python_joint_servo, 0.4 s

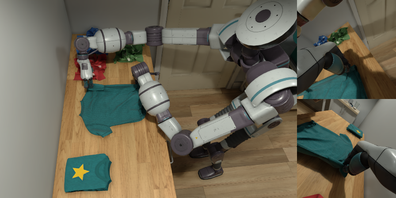R joints 96 34 -55 50 97 -85 -75, 895 -293 890, -1 0 -100, 9 100 -1, 0, tips 21 46 154, 29 64 155, 5 61 153. L joints 77 3 -59 95 58 -80 -18, 589 -288 864, 0 1 -100, 0 100 1, 0, tips 21 -49 154, 30 -63 155, 6 -61 154. Torso joints 425. Base. Camera 801 720 2019, -17 -59 -79, -98 20 5
right.servo_j([1.684, 0.589, -0.957, 0.879, 1.697, -1.492, -1.311])
right.gripper.move(0.000)
right.move_thumb(0.021, 0.046, 0.154)
right.move_index(0.029, 0.064, 0.155)
right.move_middle(0.005, 0.061, 0.153)
left.servo_j([1.339, 0.049, -1.022, 1.665, 1.010, -1.399, -0.315])
left.gripper.move(0.000)
left.move_thumb(0.021, -0.049, 0.154)
left.move_index(0.030, -0.063, 0.155)
left.move_middle(0.006, -0.061, 0.154)
torso.move(0.425)
base.move(0.000, 0.000, 0.000)

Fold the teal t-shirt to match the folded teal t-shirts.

right.servo_j([1.680, 0.570, -0.954, 0.916, 1.684, -1.477, -1.263])
right.move_thumb(0.026, 0.084, 0.137)
right.move_index(0.028, 0.037, 0.143)
right.move_middle(0.007, 0.051, 0.148)
left.servo_j([1.336, 0.071, -1.012, 1.687, 1.021, -1.408, -0.317])
left.move_thumb(0.026, -0.087, 0.136)
left.move_index(0.028, -0.039, 0.143)
left.move_middle(0.007, -0.049, 0.148)
